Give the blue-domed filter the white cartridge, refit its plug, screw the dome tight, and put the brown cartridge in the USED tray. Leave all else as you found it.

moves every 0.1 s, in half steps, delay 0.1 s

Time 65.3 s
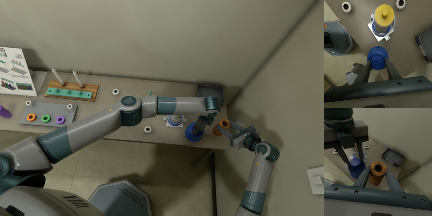C564 R594722342465565568589500545054e583699220 L563734340500600500549500587050e477663331

L490372503500494500500
L481372512500494500500
L464384529500494500500
L444402549500492500500
L426428567
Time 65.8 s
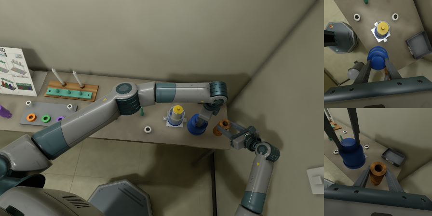C564 R594722342466564568589500545054e583699220 L560708342500600500545500589050e474649337

L412452578498494500500
L409478582498494500500
L411500582500492500500
L426528569
L446552547500494500500
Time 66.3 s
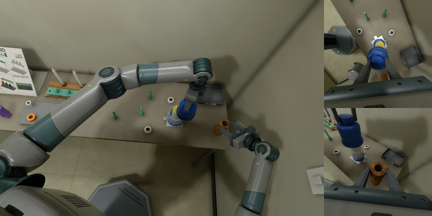C564 R594722342466565568589500545054e583699220 L543699359501600500540500592050e459646351

L468564527
L483564512
L492554505500498500500
L496546498
L496532498
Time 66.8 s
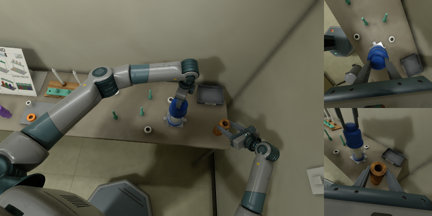C564 R594722342466565568589500545054e583699220 L536711366501600500537500593050e452654355

hold
hold
L496498498
hold
hold
hold
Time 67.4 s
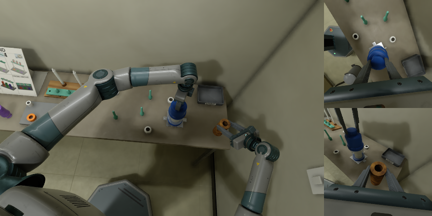C564 R594722342466565568589500545054e583699220 L536716366501600500537500593050e451656354

L498502498
L498508498
L498512498
L496512500
L496510500
L496510498
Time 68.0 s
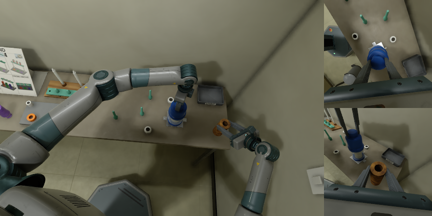C564 R594722342466565568589500545054e583699220 L536718366501600500537500593050e451657354

L498508498
hold
L496502498
hold
hold
L496502498502512500500
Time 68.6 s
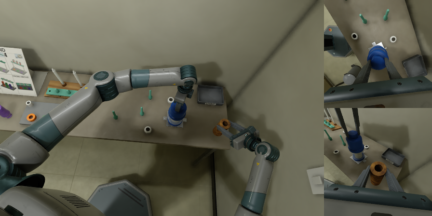C564 R594721342466565568589500545054e583699220 L537719366501600500537500593050e451658354

L496502498502526500500
L498502500502550500500
L498502500502572500500
L498502500502596500500
L498502500502614500500
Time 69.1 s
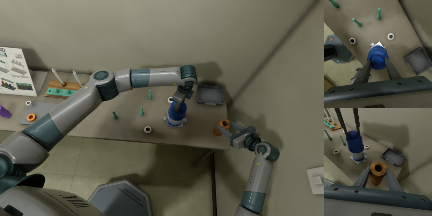C564 R594721342466565568589500545054e583699220 L537719366500600499558500581050e452657354

L498502500502624500500
L498502500502630500500
L498502500502630498500
L498502500502630498500
L498500500502630498500
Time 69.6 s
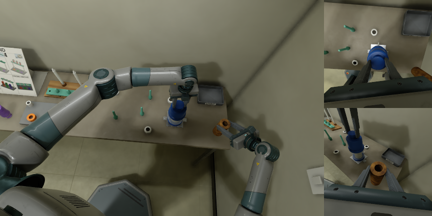C564 R594721342466565568589500545054e583699220 L537719366500600499600500505050e452654354

L498500500502632498500
L498500500502632498500
L498500500500630498500
L498500500500630498500
L498500500500630498500
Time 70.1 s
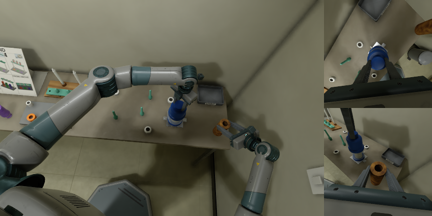C564 R594721342466565568589500545054e583699220 L537720366500600500560500420050e452652355

L498500500500630498500
L498500500500630498500
L498500500500628498500
L498500500500628498500
L498500500500628498500
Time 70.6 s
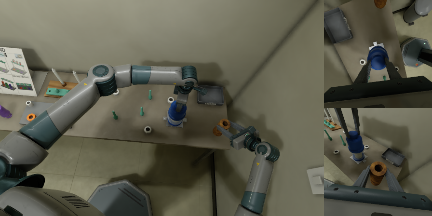C564 R594721342466565568589500545054e583699220 L537720366500600500468500405050e452650355

L498500500500630500500
L498500500500630500500
L498500500500630500500
L498500500500630500500
L498500500502630498500
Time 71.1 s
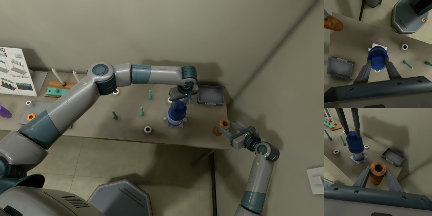C564 R594721342466565568589500545054e583699220 L537720366500600500404500473050e452648356

L498500502502630498500
L498500502502628498500
L498500502502628498500
L498500500502626498500
L498500500502610498500
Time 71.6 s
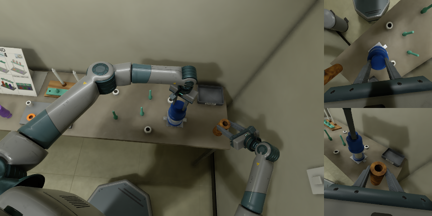C564 R594721342466565568589500545054e583699220 L537720366500600500423500564050e452647356

L498498500500588498500
L498498500500554498500
hold
hold
hold
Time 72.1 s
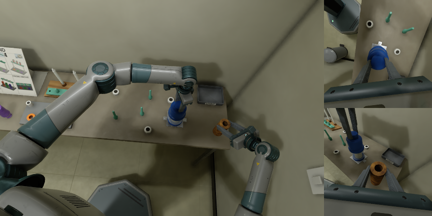C564 R594721342466565568589500545054e583699220 L537720366500600500472500596050e451646356

hold
L498500500500492500512
L498500500500480500500
L498500500500458500500
L498498498500436498500
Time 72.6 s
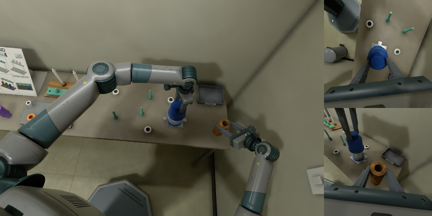C564 R594722342466565568589500545054e583699220 L537720366500600500468500595062e452647356

L496496498500408498500e504512498
L496496498500386498500
L496498498500372500500
L498498498500366500500
L498498498498366500500
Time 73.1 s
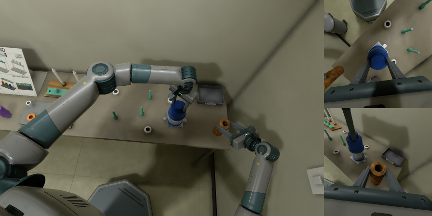C564 R594722342466565568589500545054e583699220 L537720366500600500415500553062e451648356

L496498498498366500500
L496498500500366500500
L496498500500366500500
L496498498500366500500
L496498498500366498500
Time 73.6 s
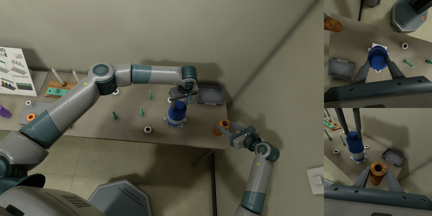C564 R594722342466565568589500545054e583699220 L537720366500600500410500457062e452649355

L496498498500366498500
L496498498500366500500e505514493
L496498498500366500500
L498498498500366500500
L498496498500366500500
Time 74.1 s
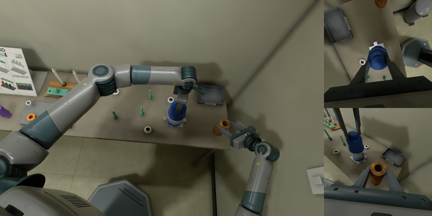C564 R594721342466565568589500545054e583699220 L537721366500600500488500401062e451651355

L498498498500364500500
L496498498500364500500
L496498498500366498500
L496498498500366498500
L496498500500366500500
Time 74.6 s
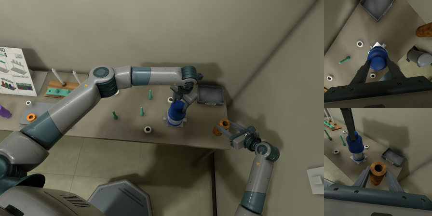C564 R594722342466565568589500545054e583699220 L537720366500600500578500437062e452653355

L498498500500366500500
L498496498498366500500e509520489
L496498498500366500500
L496498498500366500500
L496498498500366500500
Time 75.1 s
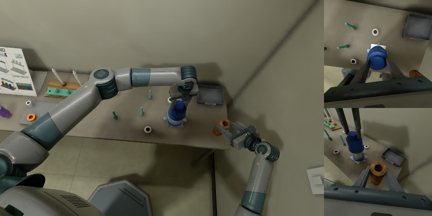C564 R594721342466565568589500545054e583699220 L537720366500600500595500532062e452656354

L496498498500368500500
L496498498500386500500
L496498498500412500500
L496498498500446500500
hold
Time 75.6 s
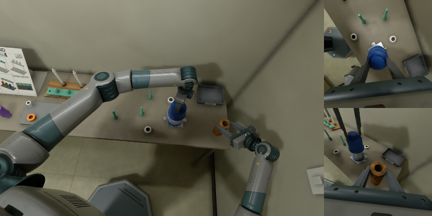C564 R594722342466565568589500545054e583699220 L537720366500600500534500594062e452659353

hold
hold
hold
L498498500500500498460
L498498500500500498460
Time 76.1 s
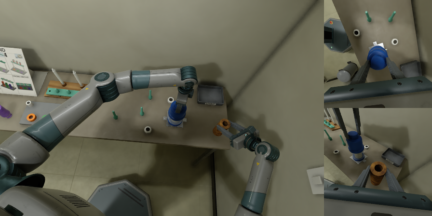C564 R594722342466565568589500545054e583699220 L537720366500600500523500597061e452659353

L498498500500500500460
L498498500500500500490
L498498500500506500490
L498498500500518500490
L496498500500538500500
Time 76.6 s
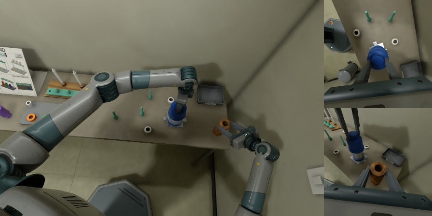C564 R594722342466565568589500545054e583699220 L537720366500600500525500597050e452659353

L496498500500560500500
L496498500500584500500
L498498500500608500500
L498498500500624500500
L498498500500632500500
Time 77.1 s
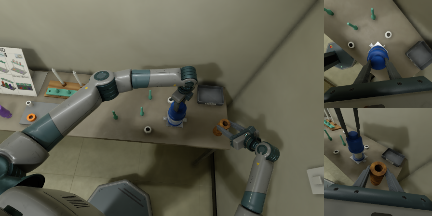C564 R594721342466565568589500545054e583699220 L537721366500600500572500569050e452657354

L498498500500634500500
L498498500500634498500
L498498502500634498500
L498498502502634498500
L498498502502634498500
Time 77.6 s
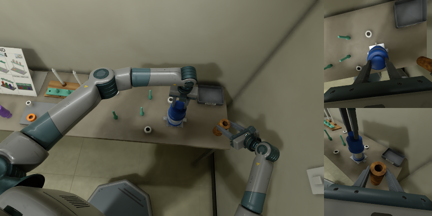C564 R594722342466565568589500545054e583699220 L537721366500600500597500477050e452654354

L498498502502634498500
L498498500502634498500
L498498500502634498500
L498498500500634498500
L498498500500634498500
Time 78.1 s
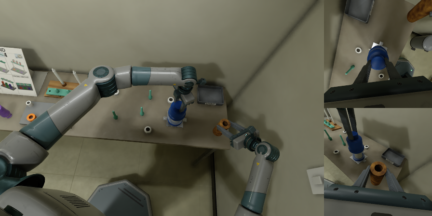C564 R594722342466565568589500545054e583699220 L537721366500600500534500406050e452652355

L498498500500634498500
L498498500500634498500
L498498500500634498500
L498498500500634498500
L498498500500634498500
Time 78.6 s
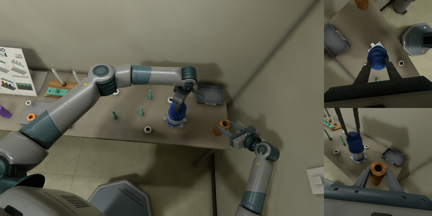C564 R594722342466565568589500545054e583699220 L537721366500600500440500420050e452650355

L498498500500634498500
L498498500500634498500
L498498500500636498500
L498498500500636498500
L498498500500634498500
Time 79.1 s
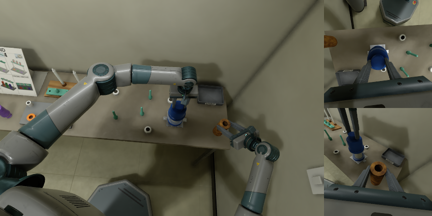C564 R594722342466565568589500545054e583699220 L537721366500600500400500508050e452648356

L498498500500634498500
L498498500500634498500
L498498500500624498500
L498498500500602498500
L498498500500572498500
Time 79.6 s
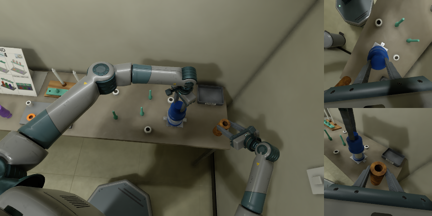C564 R594722342466565568589500545054e583699220 L537721366500600500450500586050e452647356

L498498500500540498500
hold
hold
hold
L498498500500492498512
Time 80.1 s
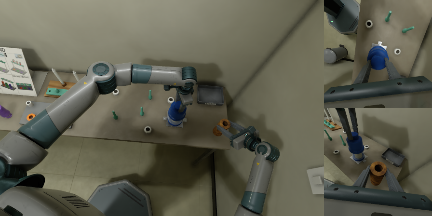C564 R594722342466565568589500545054e583699220 L537721366500600500472500596050e452647356

L498498500500482498500
L498498500500460498500
L496498498500436500500
L496496496500408500500
L496496496500388500500
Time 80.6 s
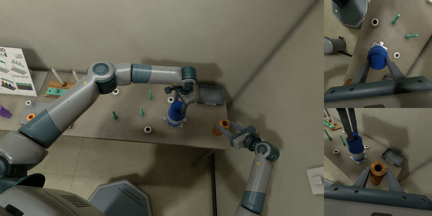C564 R594722342466565568589500545054e583699220 L537721366500600500447500585062e452647356

L496498498500376500500e505518493
L496498498498370498500
L496498498498368498500
L496498498500368500500
L496498498500368500500
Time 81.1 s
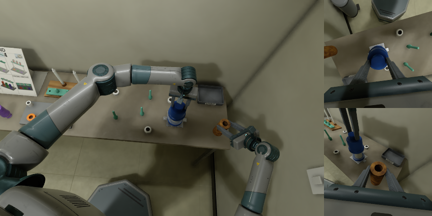C564 R594722342466565568589500545054e583699220 L537721366501600500400501508062e451649356

L498498498500368500500
L498498500500368500500
L498498500500368500500
L496498498500370498500
L496498498500370498500
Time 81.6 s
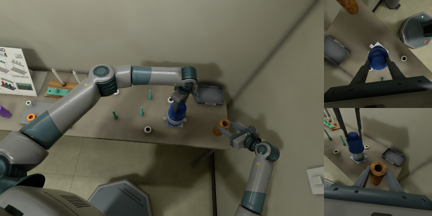C564 R594722342466565568589500545054e583699220 L537721366500600500439500421062e452651355

L496498498500368498500
L496498498498368500500
L498498498498368500500
L498498498500368500500
L498498498500368500500
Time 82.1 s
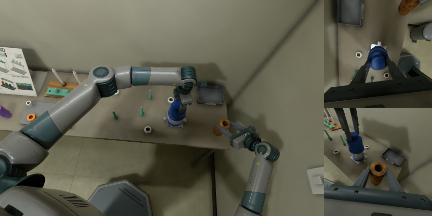C564 R594722342466565568589500545054e583699220 L537721366500600500532499405062e451652355

L496498498500368500500
L496498498500370500500
L496496500500370500500
L496496498500368500500
L496498498500372500500
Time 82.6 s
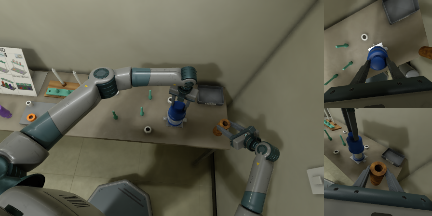C564 R594722342466565568589500545054e583699220 L537721366500600500597500474062e452654355

L496500498500388500500
L498498498500412500500
L498498498500446500500
hold
hold
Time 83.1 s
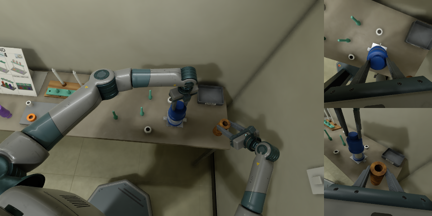C564 R594722342466565568589500545054e583699220 L537721366500600500591500542062e452656354

hold
hold
L496496500500500500460
L496496500500500498460
L498496500500500498460
L498496500500500498490
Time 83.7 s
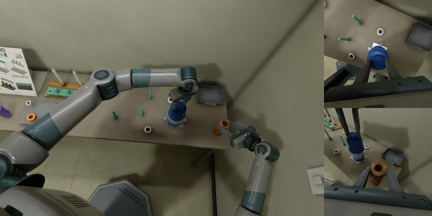C564 R594722342466565568589500545054e583699220 L537721366500600500590500543050e452656354

L498496500500506498490
L498496500500518498490
L498496500500538498500
L498496500502560498500
L498496500502584498500
L498496500502608498500
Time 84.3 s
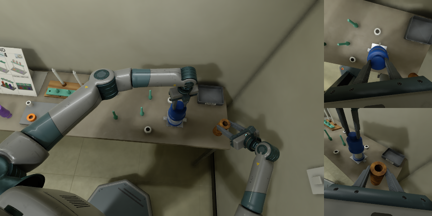C564 R594722342466565568589500545054e583699220 L537722366500600500597500525050e452656354

L498498500502624498500
L498498500502632498500
L498498500500634498500
L498498500500634498500
L498498500500634498500
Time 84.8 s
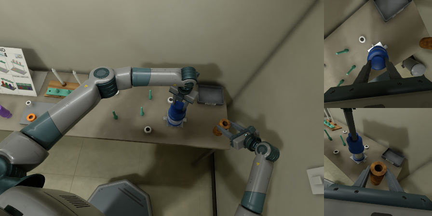C564 R594721342466565568589500545054e583699220 L537722366500600500580500441050e452653355

L498498500500634498500
L498498500500634498500
L498498500500634498500
L498498500500634498500
L498498500500636498500
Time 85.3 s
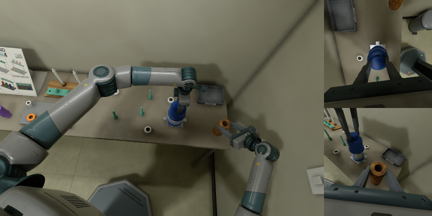C564 R594722342466565568589500545054e583699220 L537722366500600500493500400050e452651355

L498498500500636498500
L498498500500634498500
L498498500500634500500
L498498500500634500500
L498498500500634500500
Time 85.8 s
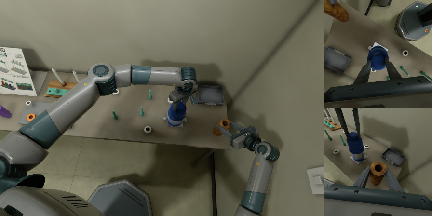C564 R594722342466565568589500545054e583699220 L537722366500600500412500453050e451649356

L498498500500634500500
L498498500500626500500
L498496500500608500500
L498496500502586500500
L498496500502568498500
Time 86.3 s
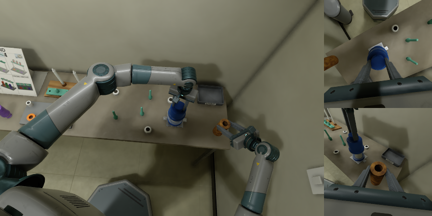C564 R594721342466565568589500545054e583699220 L537722366500600500410500544050e452648355

L498496500502558498500
L498496500502552498500
L498496500500542498500
L498496498500528500500
L496496498500516500500
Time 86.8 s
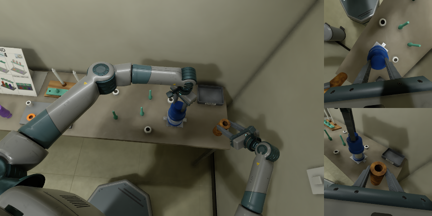C564 R594722342466565568589500545054e583699220 L537722366500600500435500576050e452648356

hold
hold
L496496498500508500530
hold
L496498498
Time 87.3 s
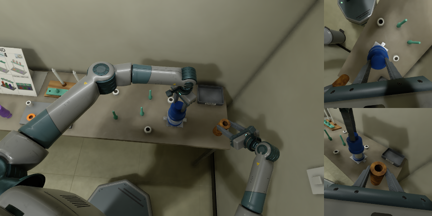C564 R594722342466565568589500545054e583699220 L537722366500600500438500579067e452648356

hold
R496498502 L496496498
R496496518500508500500 L498476498504500496500
R493494537500516500500 L498450500507500491500
R489492561500528500500e478514542 L492420505513500485500e462468523
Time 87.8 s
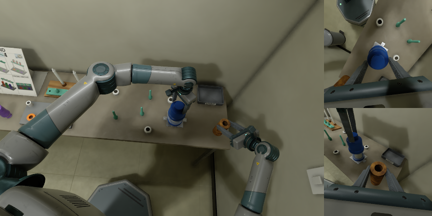C564 R594722343466565568590500544054e583699220 L537721366501600500440500580080e451647356

R487490579500536500500 L479404508516500480500
R486490592502542500500 L451408512520500474500
R486490594502544498500 L423426515522500472500
R486492594502544498500 L397456517522500474500
R488490595500546498500 L385476516520500476500
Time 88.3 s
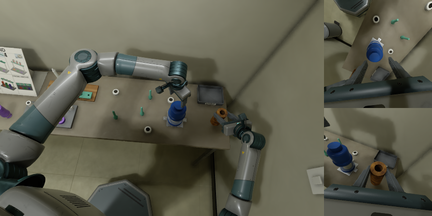C564 R592721359484565575598500520054e578702231 L531704368516598514440499580080e434639365

R490490593500544500500 L379490519518500478500
R490492589500544500500 L377494519516500480500
R489492579502540498500 L377490519516500480500
R490492567502534498500 L379484517516500480500
R495494553502528498500 L383478516516500479500
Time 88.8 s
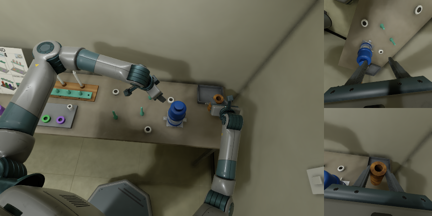C564 R590720379509565576599500488054e568702248 L506701373532591528440497580080e401640371

R495494539500520500500 L387474514516500480500
R498498520500512500500 L401472513516500480500
R499496508500506500500 L416470509515500485500
L436472508513500487500
L452478504509500491500
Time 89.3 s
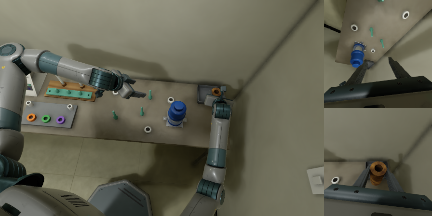C564 R589719388520565574597500474054e562701257 L482695376545580538439497580080e369642368

L472486502505500493500
hold
hold
hold
hold
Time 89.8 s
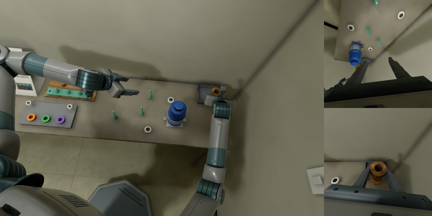C564 R589719388520565574597500474054e562701258 L476693377549576541439496579080e359642365

L500498496
hold
L502498496
R501496494 L504500496
hold
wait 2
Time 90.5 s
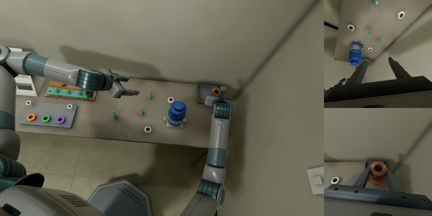C564 R589719387520565574597500474054e562701257 L476693377549577541439496579080e360642365

hold
R506510518
R512520543
R521514576
R524506596
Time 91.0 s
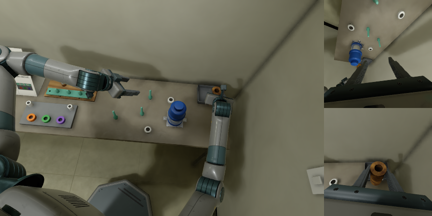C564 R591721392520565574597500474054e561700260 L476693377549576542439496579080e360642365

R524518592
R521546574e465420585
R514568543
R510572517
R504562500
